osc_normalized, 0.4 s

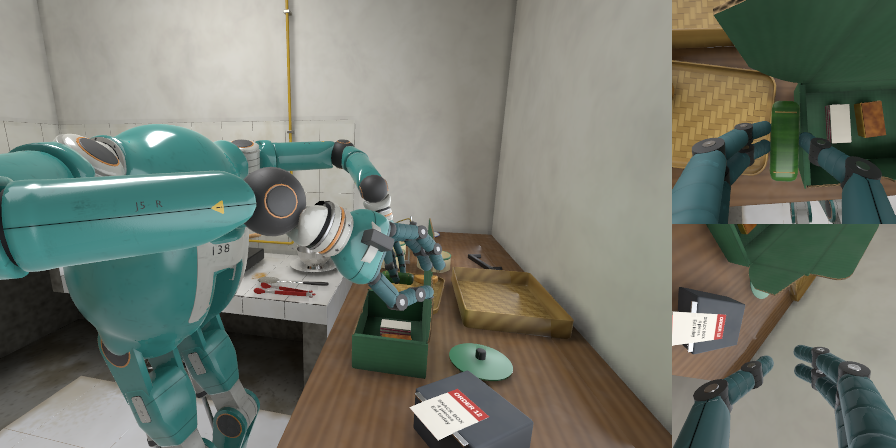R 589 -201 268, 68 55 -48, 11 57 81, 22, tips 0 -20 146, 12 19 147, -12 19 147. L 509 196 113, 30 -1 -95, -3 -100 0, 28, tips 0 24 145, 12 -22 146, -12 -21 147. Base. Camera 596 -640 436, -28 93 -22, 96 29 0

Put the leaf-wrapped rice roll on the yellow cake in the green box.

[0.000, 0.000, 0.000, 0.000, 0.000, 0.000, 0.66, 0.000, 0.000, 0.000, 0.000, 0.000, 0.000, 0.000, 0.000, 0.000, 0.088, -0.503, -0.012, 0.002, -0.003, 0.120, 0.79, 0.000, 0.000, 0.000, 0.000, 0.000, 0.000, 0.000, 0.000, 0.000, 0.000, 0.000, 0.000]
